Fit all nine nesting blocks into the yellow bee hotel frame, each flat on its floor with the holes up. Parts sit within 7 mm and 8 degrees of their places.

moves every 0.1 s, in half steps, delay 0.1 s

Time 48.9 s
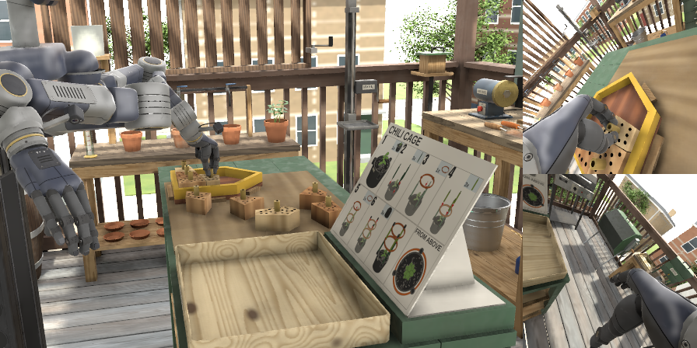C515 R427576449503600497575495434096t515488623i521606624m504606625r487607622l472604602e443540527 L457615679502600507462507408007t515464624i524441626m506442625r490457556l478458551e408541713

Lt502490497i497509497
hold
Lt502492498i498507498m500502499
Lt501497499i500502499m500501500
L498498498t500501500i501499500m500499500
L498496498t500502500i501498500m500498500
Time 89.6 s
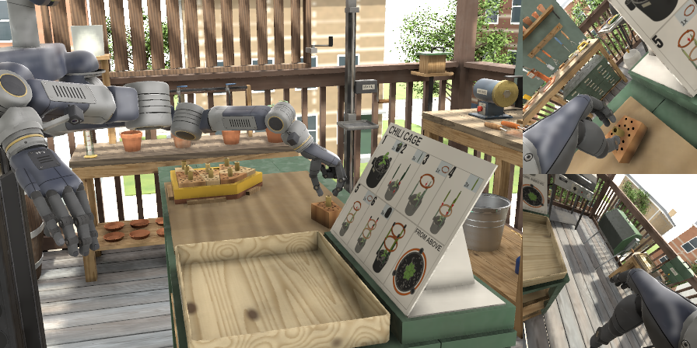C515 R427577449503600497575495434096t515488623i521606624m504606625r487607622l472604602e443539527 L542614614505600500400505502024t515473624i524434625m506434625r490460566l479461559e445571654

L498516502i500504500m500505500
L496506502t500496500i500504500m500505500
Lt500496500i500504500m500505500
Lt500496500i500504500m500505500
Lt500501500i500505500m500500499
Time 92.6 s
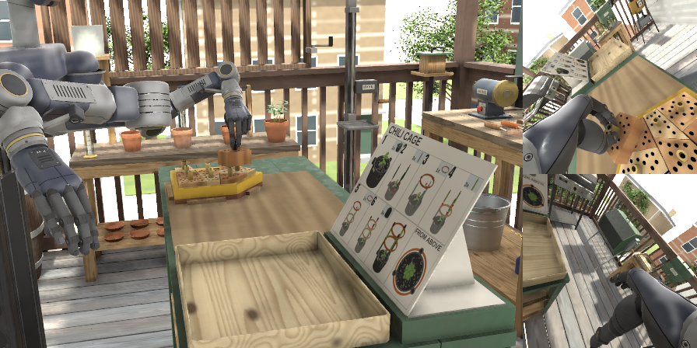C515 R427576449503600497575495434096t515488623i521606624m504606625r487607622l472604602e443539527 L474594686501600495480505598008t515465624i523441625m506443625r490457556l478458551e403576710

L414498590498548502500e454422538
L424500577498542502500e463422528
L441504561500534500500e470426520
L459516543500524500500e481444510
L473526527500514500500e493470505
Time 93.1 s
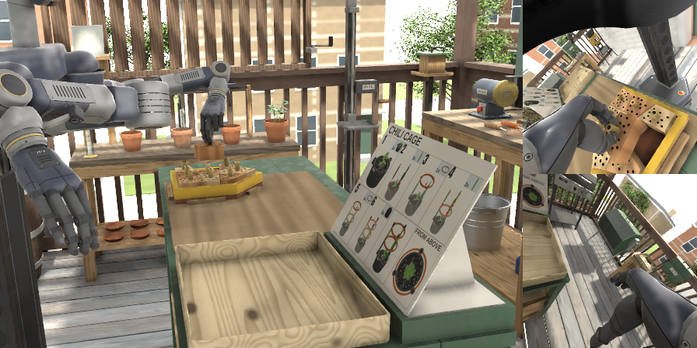C515 R427576449503600497575495434096t515488623i521606624m504606625r487607622l472604602e443539527 L453595709499600495521505598008t515465624i523441625m506442625r490457556l478458551e391556720

L485526512e498490502
L494518503500502500500e500494500
L498508498
hold
hold
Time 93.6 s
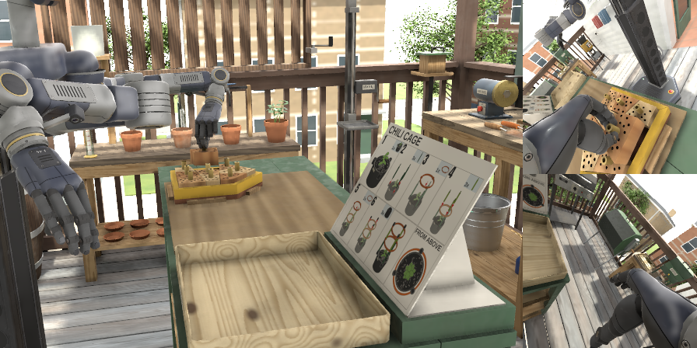C515 R427576449503600497575495434096t515488623i521606624m504606625r487607622l472604602e443539527 L450600712499600495527506596008t515465624i523441625m506442625r490457556l478458551e389551720

L498498498
hold
hold
L498498496
L499498494
hold
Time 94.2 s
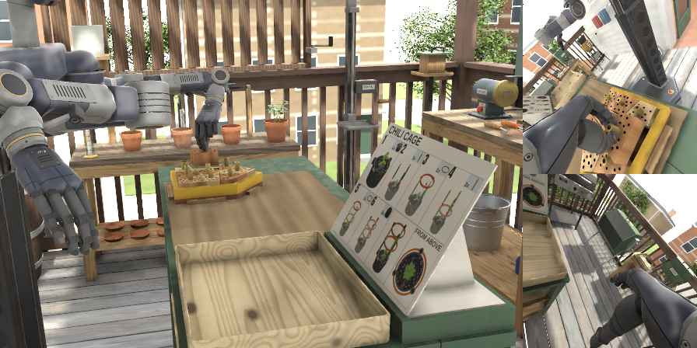C515 R427576449503600497575495434096t515488623i521606624m504606625r487607622l472604602e443539527 L450600712499600495527506596008t515465624i523441625m506442625r490457556l478458551e389552720

L498496498
hold
hold
L498502500498506500500
L498508500498512498500e512496497
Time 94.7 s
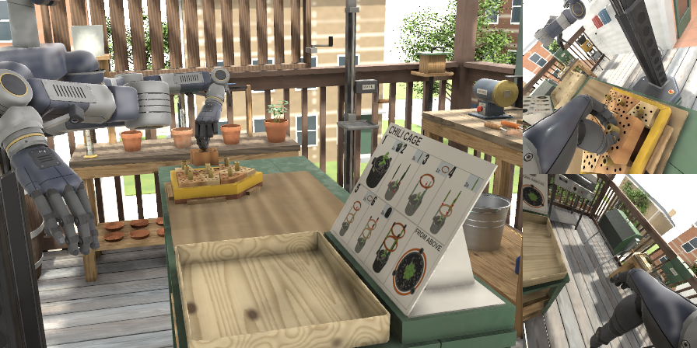C515 R427576449503600497575495434096t515488623i521606624m504606625r487607622l472604602e443539527 L450600712499600494528506596008t515465624i523441625m506442625r490457556l478458551e389552720

L498512500498510498500e508490497
Re500508500 L498512500e504490498
L498512498t499490497
L498510498
L498506498
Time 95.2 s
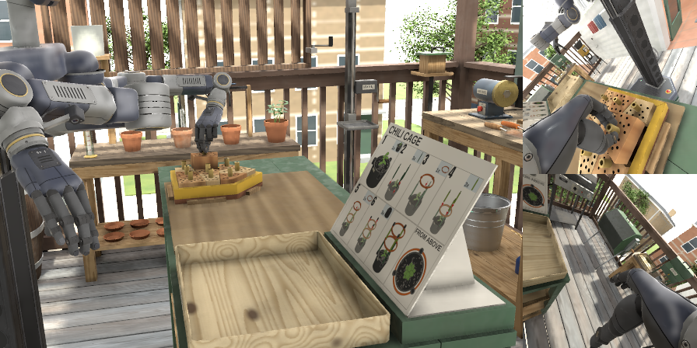C515 R427576449503600497575495434096t515488623i521606624m504606625r487607622l472604602e443540527 L450604712499600493533507594008t515465624i523441625m506442625r490457556l478458551e391551720

hold
hold
hold
L498502498500496498500
L496508498500492498500
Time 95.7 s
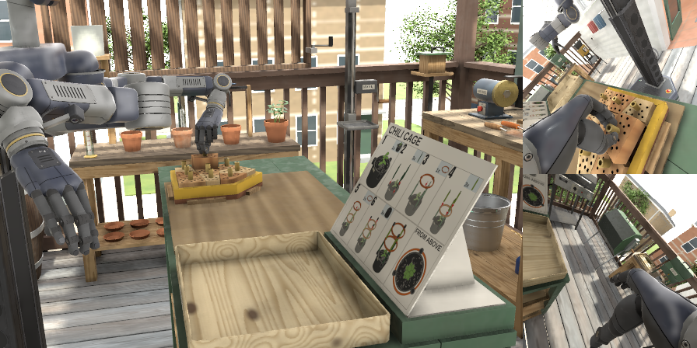C515 R427576449503600497575495434096t515488623i521606624m504606625r487607622l472604602e443540527 L450605712499600493533507594008t514465624i523442625m506442625r490457556l478458551e390551720

L496510498
L498512498
L498518500
L498524500
L498522498
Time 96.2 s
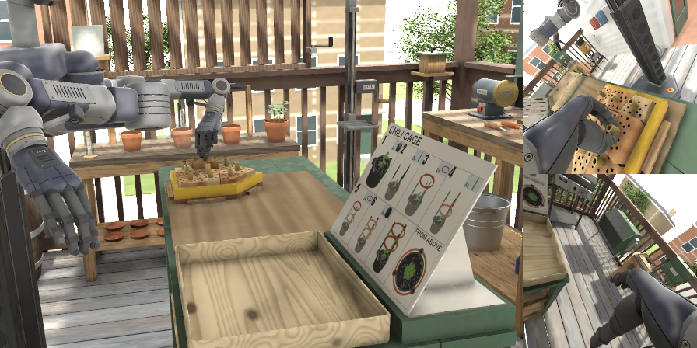C515 R427576449503600497575495434096t515488623i521606624m504606625r487607622l472604602e443540527 L450610712500600493530507595008t514465624i523442625m506442625r490457556l478458551e389554720

L498520498
L498514498502500500500e504498500
L498508498
L498504498
L498504498
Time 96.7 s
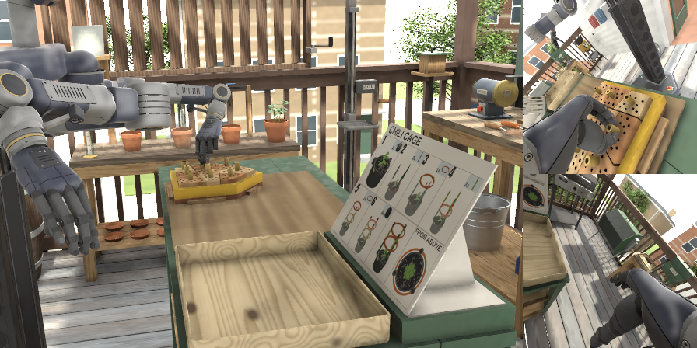C515 R427576449503600497575495434096t515488623i521606624m504606625r487607622l472604602e443540527 L450614712500600493530506595008t514465624i523442625m506442625r490457556l478458551e390555720

hold
hold
hold
Lt500495499i500503499m500503499
Lt501500500i500501500m500501500
Lt500501500i500498500m500498500
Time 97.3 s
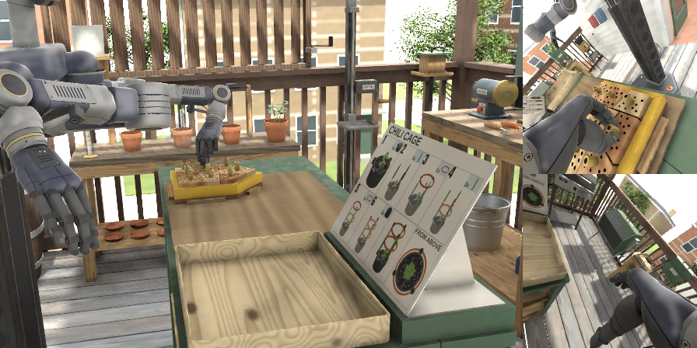C515 R427576449503600497575495434096t515488623i521606624m504606625r487607622l472604602e443540527 L450615712500600493530506595008t514465624i523442625m506442625r490457556l478458551e390556720

L498496498t500502500i500497500m500497500
L498490500t500503500i500496500m500496500
L498482500t500506500i500494500m500493500r500501502l500501501
L498470498t500504500r500504504l501503503
L498458496r500501505l500501504
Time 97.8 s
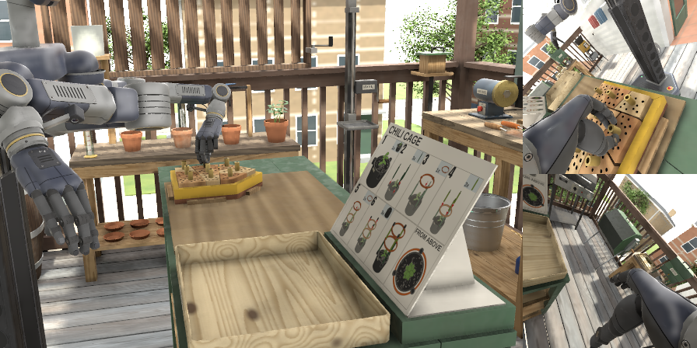C515 R427576449503600497575495434096t515488623i521606624m504606625r487607622l472604602e443540527 L450613712500600493530506595018t514470625i524437625m506437626r490457556l478458551e389555720

L500460486500492500500r500501503l500501503
L503466473500484500500t501501500r500499504l500499504
L507472455500472502500r500500504e476492505
L511476436500460502500e466492506
L513472418500450500500r500500502l500500501e452496505
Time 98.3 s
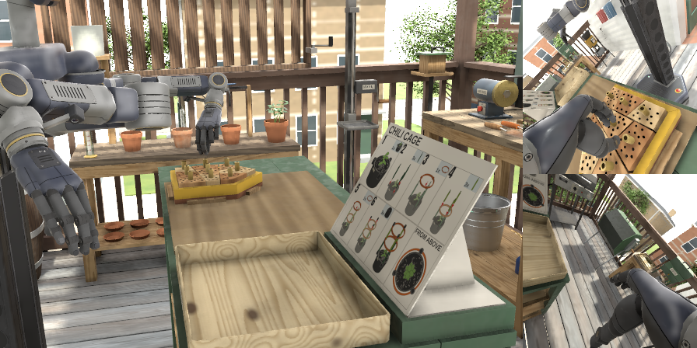C515 R427576449503600497575495434096t515488623i521606624m504606625r487607622l472604602e443540527 L451604706500600494518506598024t515473624i524434625m506434626r490459563l478460557e386552721

L516466408500444500500e454490505
L517464401500440500500r500501501e456486503
L515466404500440500500r500501501l501501501e466478502
L514466416498448500500e474470501
L512474430498456500500e486470500
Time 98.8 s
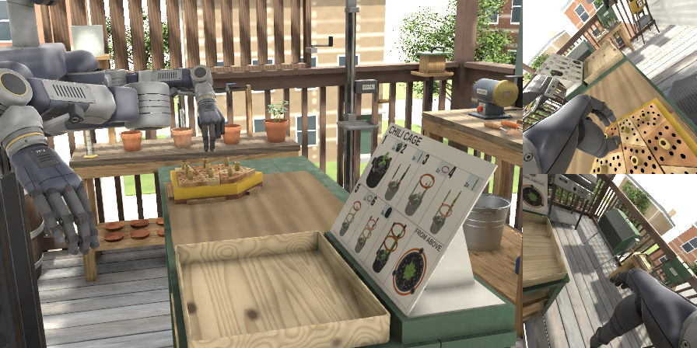C515 R427576449503600496575495434096t515488623i521606624m504606625r487607622l472604602e443540527 L456595682502600496467505594024t515473624i524434625m506434626r490460565l478460558e374547722

L508482451500468498500e494474499
L503490470500482498500l500500501e498480498
L500494486498492500500
hold
hold
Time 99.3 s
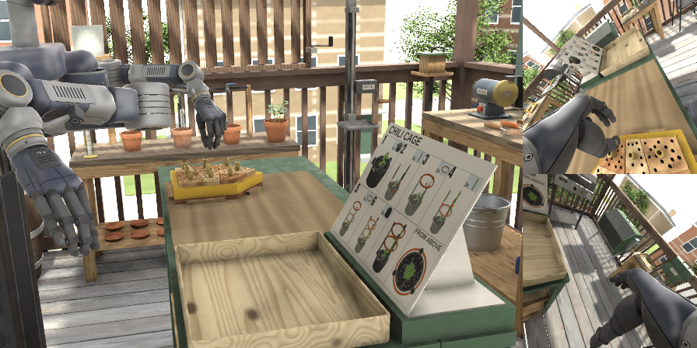C515 R427577449503600497575495434096t515488623i521606624m504606625r487607622l472604602e443540527 L458591670502600496444505583024t515473624i524434625m506434626r490460566l479461560e372541722

hold
hold
hold
hold
hold
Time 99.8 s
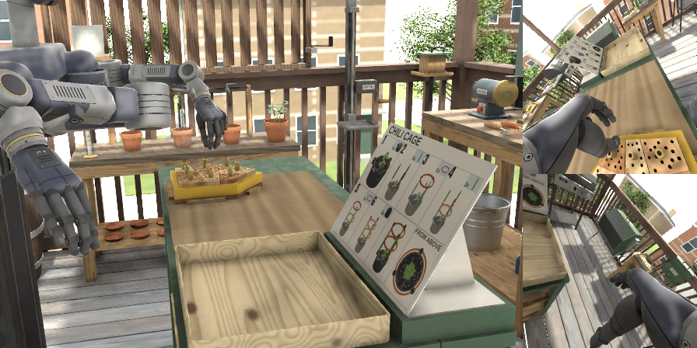C515 R427576449503600497575495434096t515488623i521606624m504606625r487607622l472604602e443540527 L458591670502600495444505583024t515473624i524434625m506434626r490460566l479461560e372541722

hold
hold
hold
hold
hold
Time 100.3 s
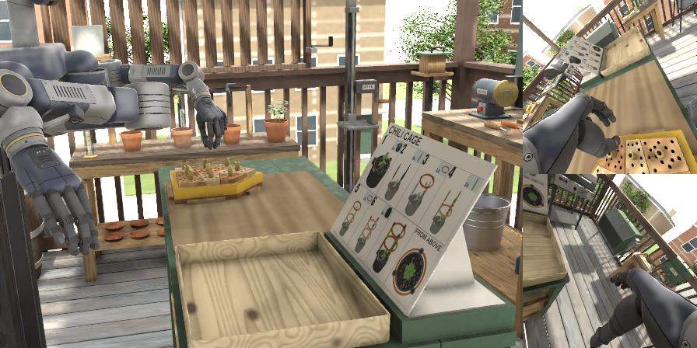C515 R427576449503600497575495434096t515488623i521606624m504606625r487607622l472604602e443540527 L458591670502600495444505583024t515473624i524434625m506434626r490460566l479461560e372541722

done
